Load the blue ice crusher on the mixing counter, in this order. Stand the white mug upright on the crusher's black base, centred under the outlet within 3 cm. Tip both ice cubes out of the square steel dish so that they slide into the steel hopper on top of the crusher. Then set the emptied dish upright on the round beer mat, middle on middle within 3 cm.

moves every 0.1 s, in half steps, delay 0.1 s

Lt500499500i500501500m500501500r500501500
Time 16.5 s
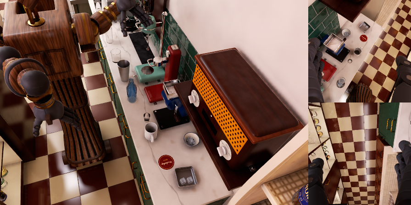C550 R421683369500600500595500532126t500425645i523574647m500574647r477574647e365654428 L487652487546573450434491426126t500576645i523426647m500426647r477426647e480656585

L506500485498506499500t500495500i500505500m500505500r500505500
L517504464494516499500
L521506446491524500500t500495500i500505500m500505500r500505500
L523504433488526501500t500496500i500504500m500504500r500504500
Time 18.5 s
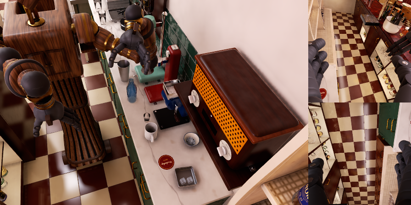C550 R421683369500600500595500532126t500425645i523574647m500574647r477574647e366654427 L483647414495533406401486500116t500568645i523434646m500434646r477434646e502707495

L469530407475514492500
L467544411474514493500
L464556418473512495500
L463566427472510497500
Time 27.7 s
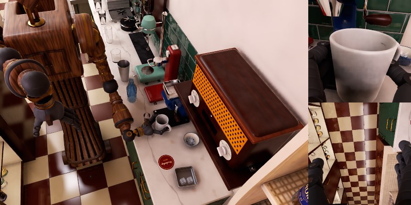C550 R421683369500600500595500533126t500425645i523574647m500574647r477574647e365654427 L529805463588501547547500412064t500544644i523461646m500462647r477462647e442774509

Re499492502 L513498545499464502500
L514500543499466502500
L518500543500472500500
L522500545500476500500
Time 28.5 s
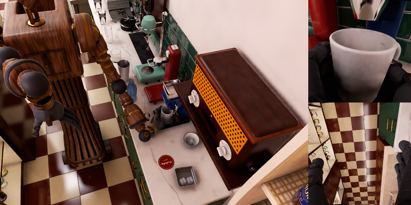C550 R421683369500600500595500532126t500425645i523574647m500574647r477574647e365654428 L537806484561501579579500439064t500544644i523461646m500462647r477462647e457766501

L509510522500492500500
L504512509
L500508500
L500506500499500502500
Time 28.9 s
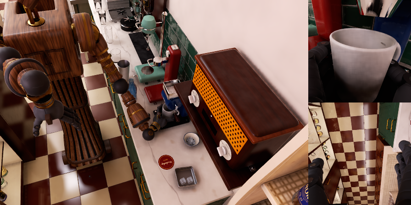C550 R421683369500600500595500532126t500425645i523574647m500574647r477574647e365654428 L538807489557500582582499443064t500543644i523461646m500461647r477462647e460764500

hold
hold
Lt500485499i500510499m500511498r500511498
Lt500495500i500504500m500504500r500504500
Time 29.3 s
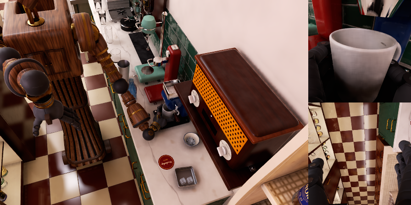C550 R421683369500600500595500533126t500425645i523574647m500574647r477574647e366655427 L538807489556501583583499444064t500543644i523461646m500462647r477462647e461764499

Lt500501500i500499500m500499500r500499500
Lt500502500i500498500m500498500r500498500
Lt500503500i500497500m500497500r500497500
Lt500504500i500496500m500496500r500496500
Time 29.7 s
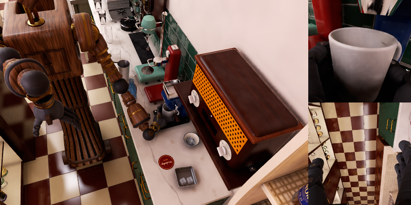C550 R421683369500600500595500533126t500425645i523574647m500574647r477574647e366655427 L539808489556501583583500444068t500545644i523459646m500460647r477460647e461764499

Lt500512500i500488500m500487500r500487500
Lt500509500m500489500
R497498501 Lt500508500
Lt500505500
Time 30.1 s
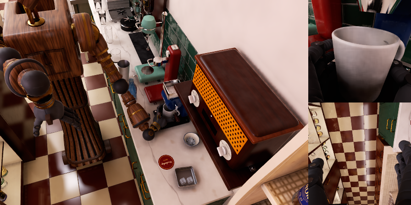C550 R421683369500600500595500533126t500425645i523574647m500574647r477574647e366655427 L538808489557501582582500443086t500553645i523449647m500449647r477449647e461764499

Lt500504500
Lt500504500m500499500
R500500500 L499500497i500499500m500499500
L489498483t500503500
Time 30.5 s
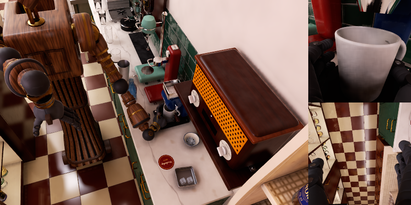C550 R421683369500600500595500532126t500425645i523574647m500574647r477574647e366655427 L538808488557501582582500443090t500555645i523447647m500448647r477447647e460764499

L480494465
L475490453500502500500t500499500
L474488446500504500500t500502500i500496500m500495500r500496500
L474484437498506499500t500511500i500488500m500487500r500487500
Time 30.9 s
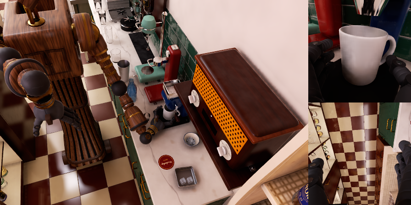C550 R421683369500600500595500532126t500425645i523574647m500574647r477574647e366655427 L534807480558501582582500442092t500557645i523447647m500447647r477447647e458763494

L479478428493508501500t500516501i500484501m500484501r500484501
Re498492504 L491478430482506504500t500513501i500488501
L503476434472502506500i500493500m500493500r500493500
L511472436466500505500t500504500i500494499m500494499r500494499
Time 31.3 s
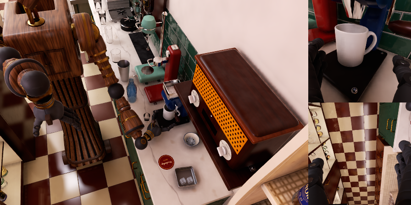C550 R421683369500600500595500532126t500425645i523574647m500574647r477574647e365654428 L531803465561510578579496439122t500571646i523431647m500431648r477431647e455761487

L512470438465500507500t500504499m500496499
L511466440465500507500
L509462439463500506500r500499500
L508456441463500506500
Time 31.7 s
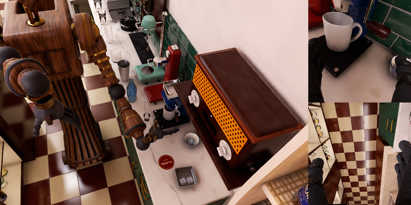C550 R421683369500600500595500532126t500425645i523574647m500574647r477574647e365654428 L533796450560534573580483442126t500575645i523426646m500427647r477426647e457757482

L509452444463500506500
L507450447463500506500
L507450447463500506500
L505450451463498506500
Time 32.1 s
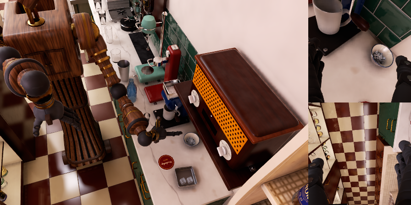C550 R421683369500600500595500532126t500425645i523574647m500574647r477574647e365654428 L534786437558556560581471449126t500576645i523426646m500427647r477426647e460753479

L503448454465498507500
L502448456465500507500
L502450458464500508500
L500452462464498508500
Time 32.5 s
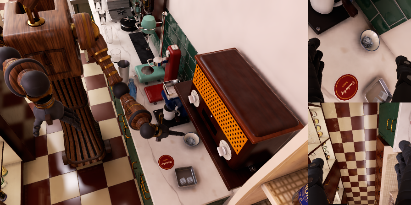C550 R421683369500600500595500532126t500425645i523574647m500574647r477574647e365654428 L535775426554573542583463458126t500576645i523426646m500427647r477426647e464749477

L501456464464498508500
L499460463464498508500
L499462463465496511500
L499464463466496514500
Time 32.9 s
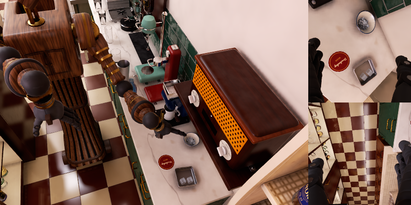C550 R421683369500600500595500532126t500425645i523574647m500574647r477574647e365654428 L535766417548585521586459471126t500576645i523426646m500427647r477426647e469745477

L500466462466496514500
L498466461466496514500
L499464459466496514500
L500462457466496514500
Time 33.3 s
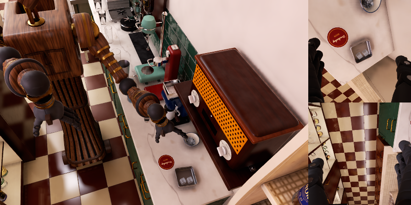C550 R421683369500600500595500532126t500425645i523574647m500574647r477574647e365654428 L534759408538593499591463484126t500576645i523426646m500427647r477426647e474741477

L501458455466496514500
L502448452465496511500
L503444450465498511500
L506448458471500508500
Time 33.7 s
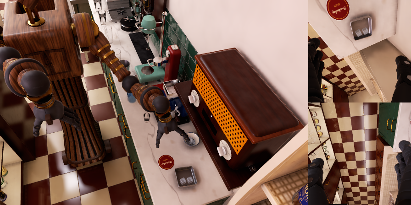C550 R421683369500600500595500532126t500425645i523574647m500574647r477574647e365654428 L534748397529593475595469496126t500576645i523426646m500427647r477426647e478735477

L505458469479500505500
L502478483
L500492496496500500500
hold
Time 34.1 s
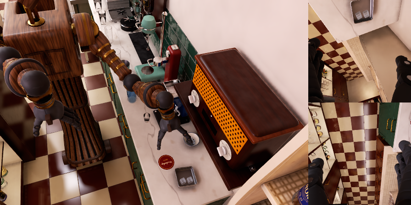C550 R421683369500600500595500532126t500425645i523574647m500574647r477574647e365654428 L535741391525590464596473500126t500576645i523426646m500427647r477426647e481730475

hold
hold
hold
R499502502 L499500502
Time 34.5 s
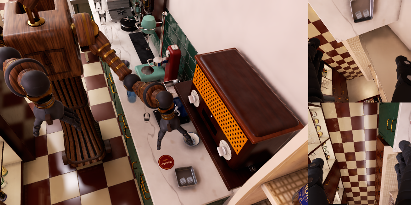C550 R421683369500600500595500532126t500425645i523574647m500574647r477574647e365654428 L535741391526589463596473500126t500576645i523426646m500427647r477426647e481731476

R499508502e499508502 L499508502e501508498
R499516502e501524498 L500518500e501520498
R500530500e500534500 L500528500e499530497
R500538500e499532502 L500538500e500536500
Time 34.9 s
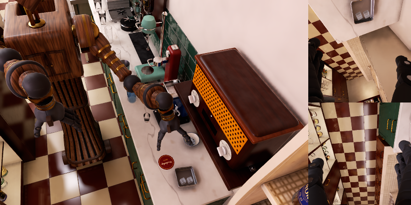C550 R421686369500600500595500532126t500425645i523574647m500574647r477574647e365656428 L535744391526589463596473500126t500576645i523426646m500427647r477426647e481733476

R500546500e495522509 L500548500e499544502
R499548502e495512513 L500550500e499544502
R498544504e496524507 L499542502e500542500
R499540502e499538502 L499540502e500542500
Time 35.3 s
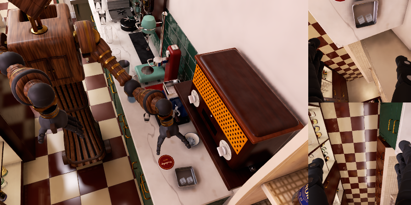C550 R421697369500600500595500532126t500425645i523574647m500574647r477574647e365661429 L535755391526590464596473500126t500576645i523426646m500427647r477426647e481743476

R498540499e500542500 L499540502e500540500
R498542499e500542500 L500542500e500540500
R500542500e500542500 L500540500e500542500
R499538502e500540500 L500538500e501538498
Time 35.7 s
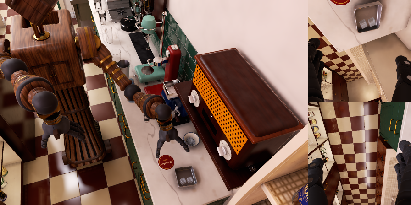C550 R421706369500600500595500532126t500425645i523574647m500574647r477574647e365670429 L535765391526590464596473500126t500576645i523426646m500427647r477426647e481752476

R499538502e500540500 L499538502e500538500
R499536502e500540500 L499536502e500538500
R499538502e500540500 L499538502e500538500
R499540502e500540500 L500540500e500540500
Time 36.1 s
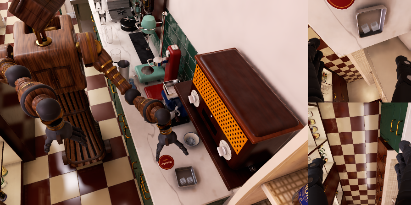C550 R421715369500600500595500532126t500425645i523574647m500574647r477574647e365679429 L535773391526589463596473500126t500576645i523426646m500427647r477426647e481761476

R499542502e500542500 L500540500e499540497
R499542502e500542500 L500540500e499542497
R499542502e500544500 L497542501e500542500
R499540502e500542500 L497540501e500542500
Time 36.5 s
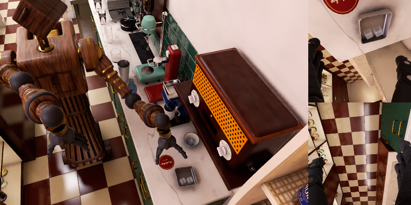C550 R421725369500600500595500532126t500425645i523574647m500574647r477574647e365689430 L535783391526590464596473500126t500576645i523426646m500427647r477426647e481770476

R500540500e500542500 L500542500e500542500
R500538500e500540500 L500538500e500538500
R499538502e500538500 L499536502e500538500
R499532502e503560490 L499530502e502536496
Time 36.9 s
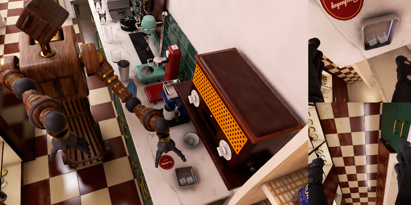C550 R421734369500600500595500532126t500425645i523574647m500574647r477574647e365698429 L535792391526590464596473500126t500576645i523426646m500427647r477426647e481780476

R499522502e506566485 L500522500e500528496
R498512499e502536492 L500510500e500514496
hold
hold
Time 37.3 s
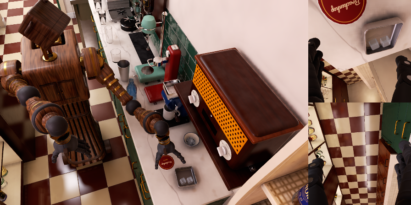C550 R421738369500600500595500532126t500425645i523574647m500574647r477574647e365709428 L535796390526590464596473500126t500576645i523426646m500427647r477426647e481786476

hold
hold
hold
L522504491492498507500
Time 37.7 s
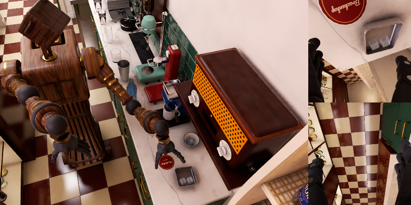C550 R421738369500600500595500532126t500425645i523574647m500574647r477574647e365709428 L535796391526590464596473500126t500576645i523426646m500427647r477426647e481786476

L544506485484496514500
L557504485480494517500
L564502486476492519500
L563500492474488520500
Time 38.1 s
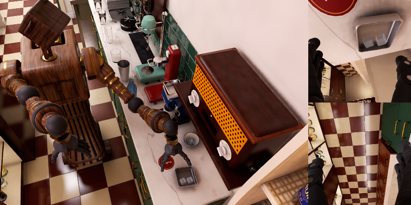C550 R421738369500600500595500532126t500425645i523574647m500574647r477574647e365709428 L545797387518587454598484506126t500576645i523426646m500426647r477426647e485780476

L556498495475488518500
L547496500479488514500
L535496502485490508500
L517498502491494504500
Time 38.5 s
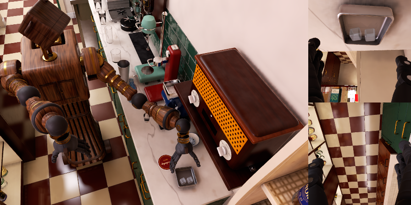C550 R421738369500600500595500532126t500425645i523574647m500574647r477574647e365709428 L556797386511580441599499517126t500576645i523426646m500426647r477426647e490772478

hold
hold
hold
L504524488t500499500i500501500
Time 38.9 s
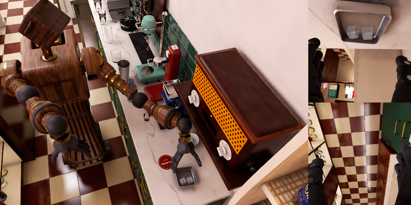C550 R421738369500600500595500532126t500425645i523574647m500574647r477574647e365709428 L558796386511579439598500519126t500576645i523426646m500426647r477426647e491772479

L505548478t500496502i500502501m500502501r500502501
L503556472500502500500t500498500i500502500m500501500r500502500
L504552475t500497502i500502501m500502501
L503544486t500494502i500503501m500503501r500503501
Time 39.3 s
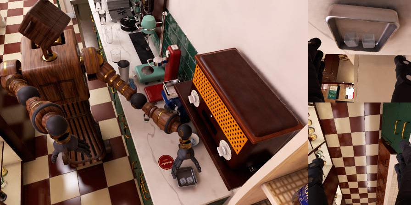C550 R421738369500600500595500532126t500425645i523574647m500574647r477574647e365709427 L559807381510579439598501518126t500573646i523428647m500428647r477428647e489769475

L500536496t500501499i500500499m500500499r500500499
L500532500i500499499
L500530500m500499499r500499499
L500518500t500502499i500499500
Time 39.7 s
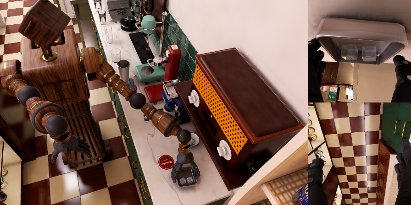C550 R421738369500600500595500532126t500425645i523574647m500574647r477574647e365709427 L559815380511579439598500518126t500572646i523429647m500429647r477429647e488765472

hold
hold
Lt500496500i500505500m500505500r500505500
Lt500488500i500512500m500512500r500512500
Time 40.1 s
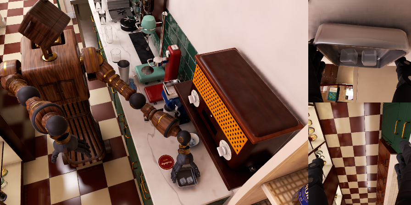C550 R421738369500600500595500532126t500425645i523574647m500574647r477574647e365709427 L559816380511579439598501518126t500574645i523428647m500428646r477428646e488764471

Lt500488500i500512500m500512500r500512500
L500500500501500498500t500490500i500513501m500511500r500511500
Li500506501m500504500r500505500
Lt500506500i500506501m500499500r500504500
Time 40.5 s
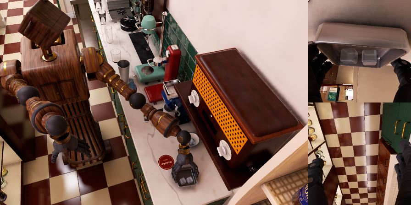C550 R421738369500600500595500532126t500425645i523574647m500574647r477574647e365709427 L559816380511579439598500518106t500563645i523437646m500439646r477442647e488764471

Li500506500
hold
Lt500501500i500502500m500501500r500501500
Lt500486502i500505502m500506501r500505501
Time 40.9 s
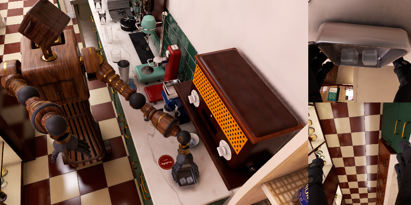C550 R421738369500600500595500532126t500425645i523574647m500574647r477574647e365709427 L559816380511579439598500518113t500569645i523439646m500438646r477444647e488765471

Lt500475502i500511502m500512502r500510501
Lt500469501i500515502m500515502r500514501
L500498500i500517502m500516502
L500482500i500518501m500518501r500512500
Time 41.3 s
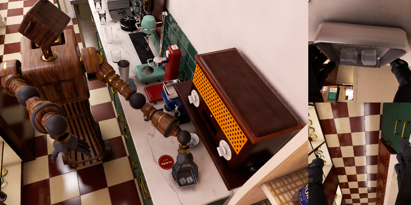C550 R421738369500600500595500532126t500425645i523574647m500574647r477574647e365709427 L559816380511579439598500518104t500561646i523439646m500439647r477447647e488764471

L501462498
L500450500t500476501i500517502r500511500
L499452502t500478501i500515501m500515501r500510500
L499472502t500480501i500513501m500514501r500508500
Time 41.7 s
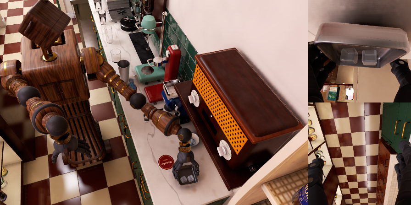C550 R421738369500600500595500532126t500425645i523574647m500574647r477574647e365709427 L559809380511579440598500518104t500562645i523440646m500440647r477448647e488765472

Lt500481501m500513501r500507500
L500498500t500482501i500511501m500512501r500506500
Lt500483502m500511501r500505500
Lt500484502i500510501m500510501
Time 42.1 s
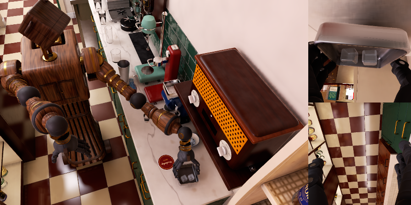C550 R421738369500600500595500532126t500425645i523574647m500574647r477574647e365709427 L559807380511579440598500518104t500563645i523441646m500440647r477448647e488765472

Lt500485502r500504500
L497494501t500486502i500509501
L497494501m500509501
Lt500487502r500503500
